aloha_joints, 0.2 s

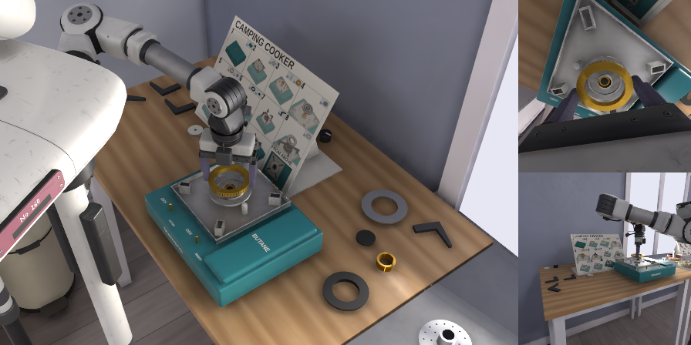R joints -28 106 86 133 76 82 64, 504 -225 136, 0 0 -100, 20 -98 0, 93. Torso joints 599. Base. Camera -363 -657 1089, 66 28 -70, 38 -93 -1
[-0.481, 1.846, 1.502, 2.322, 1.323, 1.436, 1.110, 0.85, 0.599, 0.000, 0.000, 0.000]

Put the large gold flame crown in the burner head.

[-0.477, 1.835, 1.529, 2.327, 1.351, 1.423, 1.104, 0.76, 0.600, 0.000, 0.000, 0.000]
